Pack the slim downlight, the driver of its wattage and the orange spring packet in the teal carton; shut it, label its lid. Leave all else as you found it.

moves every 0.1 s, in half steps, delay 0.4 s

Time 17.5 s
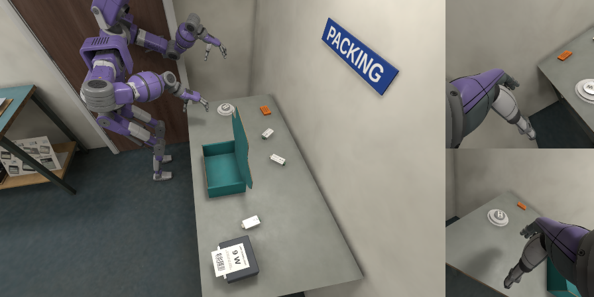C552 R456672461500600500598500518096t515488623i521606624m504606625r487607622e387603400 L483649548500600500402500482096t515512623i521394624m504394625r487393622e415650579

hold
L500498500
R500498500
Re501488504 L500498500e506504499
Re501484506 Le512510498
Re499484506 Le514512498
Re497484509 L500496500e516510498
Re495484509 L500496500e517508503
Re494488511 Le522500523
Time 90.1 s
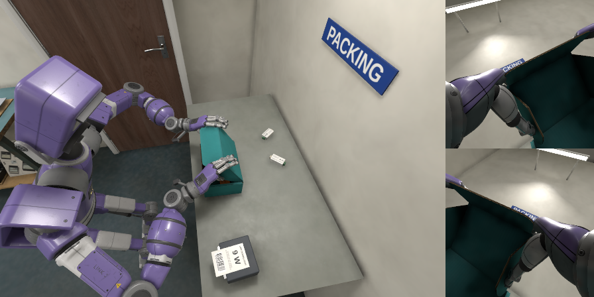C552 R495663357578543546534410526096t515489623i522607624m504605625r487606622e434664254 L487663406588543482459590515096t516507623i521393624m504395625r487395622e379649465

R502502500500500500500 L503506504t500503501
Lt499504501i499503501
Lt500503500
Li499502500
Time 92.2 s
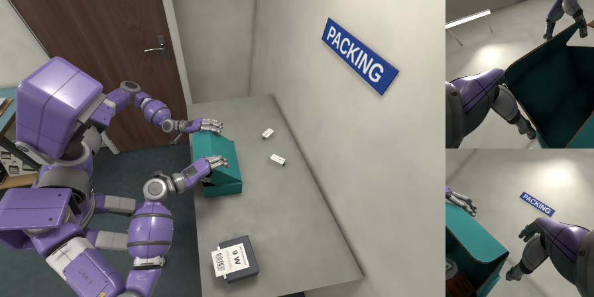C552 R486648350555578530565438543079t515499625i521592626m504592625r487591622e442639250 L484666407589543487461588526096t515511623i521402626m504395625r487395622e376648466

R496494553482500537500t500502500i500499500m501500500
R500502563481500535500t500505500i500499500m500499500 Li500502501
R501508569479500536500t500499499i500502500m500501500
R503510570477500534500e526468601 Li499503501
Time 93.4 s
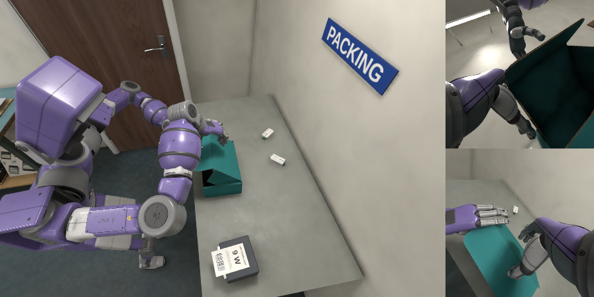C552 R481650382486599492585516551072t515504624i521590626m504590625r487591622e459618301 L484666407589544487460588526096t515511623i521404627m504395625r487395622e376648466

L506484513497498535500i500492498
L509496509500494536500i500491498
L511502504500494538500
L510504502500494538500i500496499
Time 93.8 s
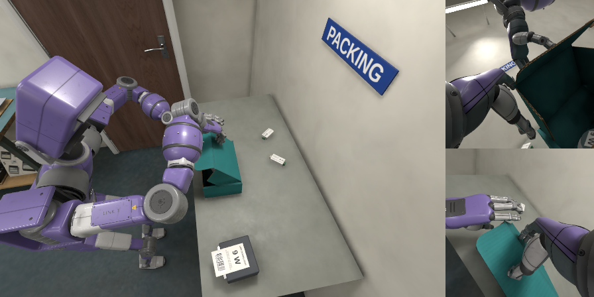C552 R479654386485598490584518551072t515503624i521591625m504590625r487591622e459620305 L484662410583554484451583525096t515511623i521406627m504395625r487395622e374643468

L512510502502494538500
Ri501499500 L517514503504496538500
Rt500500501 L523520504504502538500
L531526503506510536500e551474490
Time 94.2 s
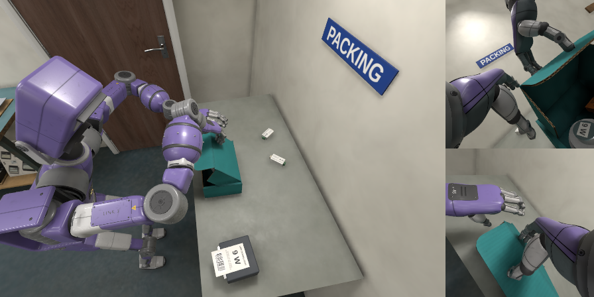C552 R479654386485598491584518551072t515503624i521591625m504590625r487591622e459620305 L486662412567573487430568523096t515511623i521396625m504395625r487395622e376636469

L541536504507518531500e560476484
Ri500499500 L549542504508526525500e566478480
Rt500502500i500498500m500499500r500496500 L553548504507530521500
Rt500506500i500496500m500498500r500494500 L553548504509530519500
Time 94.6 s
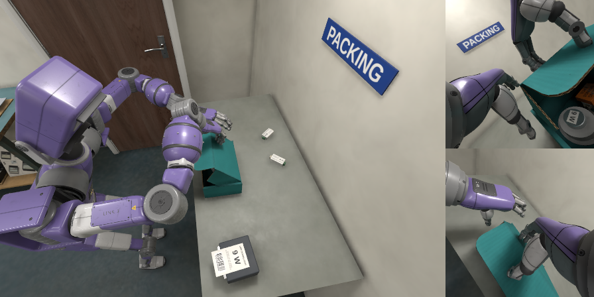C552 R479654386485598491584518551073t515503625i521590625m504590625r487591622e459620305 L490666413543589489414545525096t515511623i521395624m504395625r487395622e386630467

L548554498509530517500
R500502498502500498500i500496500m500498500r500497500 L540560494506528515500
R496510499508500487500t500505500i500495500m500497500r500497500 L516564485504518510500
R491520497516500475500i500495500r500497500 L493558479
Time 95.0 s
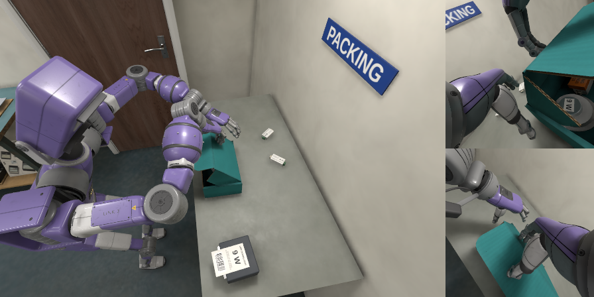C552 R479654386485598491584518551071t515504625i521590625m504589625r487587622e459620305 L500676414526596488415528544096t515511623i521395624m504395625r487395622e400627462

R487524496520500471500t500502500r500497500 L475536480
R489526494520500471500m500498500r500497500 L471516484
R495530495518500471500 L483504493
R499532496516500473500t500500499r500498500e499526470
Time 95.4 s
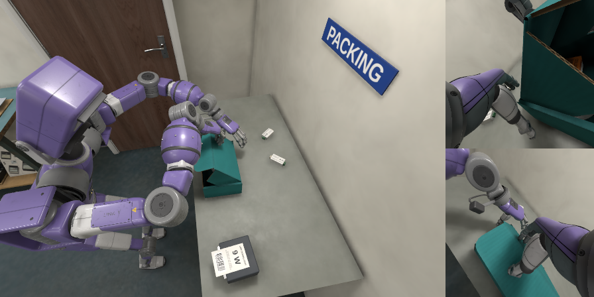C552 R479656387494600496585507552064t515508625i521586625m504586625r487583622e459622301 L503688411517598488420521556096t515511623i521395624m504395625r487395622e409632457

R502534498513500478500
R508536499511500482500
R514536502508500489500t500499500i500503500m500503500r500508500
R518532501505500493500t500496500i500506500m500506500r500511500
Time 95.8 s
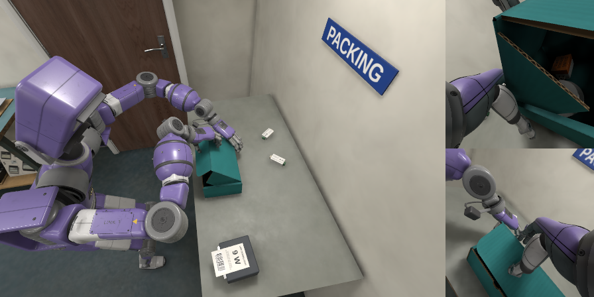C552 R478661386514599509584484551062t515508625i521584625m504585625r487580622e459628294 L499690409517598488420521556096t515511623i521395624m504395625r487395622e407632459

R514522502t499496501
hold
hold
R500500500500500500500t498503500 Li501501501
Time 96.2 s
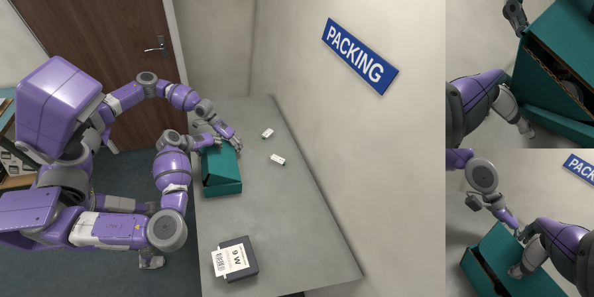C552 R480667386522596514582473550068t516504624i521587625m504587625r487586622e459633292 L499690409517598488420521556096t515511623i520394624m504395625r487395622e407632459

Rt498504500
Rt498505500
hold
Rt497505500 Li501503500
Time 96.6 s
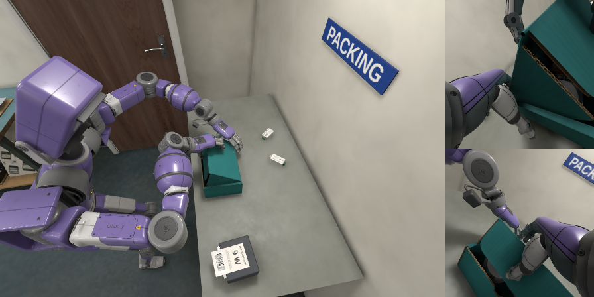C552 R481669386523596514582473550076t516499624i521590625m504590625r487591622e459634292 L499690409517598488420521556096t515511623i520394624m504395625r487395622e407632459

Rt497505500 Li501503501
R502508498501500496500t497505500
R499516496504500489500t498505500 Li500502501
R497524496506500487500
R493526497506500489500t499504501 Li500504501
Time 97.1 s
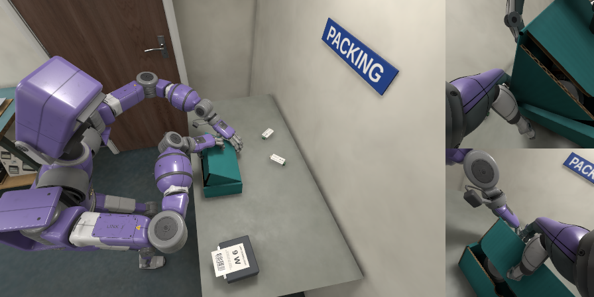C552 R480669386522596514583473550074t515502624i521590625m504590625r487591622e459634292 L500690409517598488420521556096t515512623i521396624m504395625r487395622e407632459

R491528497505500491500t499504501 Li500504501
R491524497 Li500504501
R491522497500500500500 Li500505501
R492520499499500504500i500497501 Li501505501
